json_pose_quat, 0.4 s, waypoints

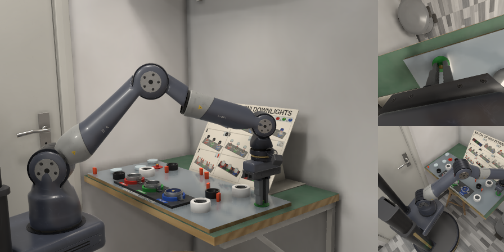R 458 -445 30, 0 0 -100, -97 26 0, 12. Base. Camera -649 -1051 453, 78 61 -16, 61 -79 -3
{"arm": {"position": [0.458, -0.445, 0.030], "rotation": [0.000, -0.609, 0.793, 0.002], "gripper": 0.012}, "base": [0.000, 0.000, 0.000]}

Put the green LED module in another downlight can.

{"arm": {"position": [0.446, -0.386, 0.077], "rotation": [0.000, -0.609, 0.793, 0.001], "gripper": 0.000}}
